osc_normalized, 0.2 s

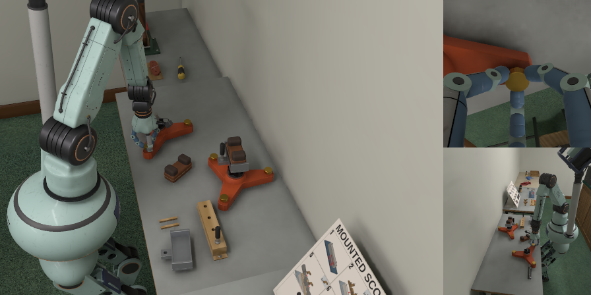R 215 246 60, 0 1 -100, -83 -56 -1, 21, tips 0 -18 146, 16 8 145, -16 9 145. Base. Camera 97 -1091 1237, 21 71 -67, 96 -28 1

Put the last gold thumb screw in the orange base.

[0.000, 0.000, 0.000, 0.002, 0.014, -0.676, 0.91, 0.000, 0.000, 0.000, 0.000, 0.000, 0.000, 0.000, 0.000, 0.000, 0.000, 0.000, 0.000]
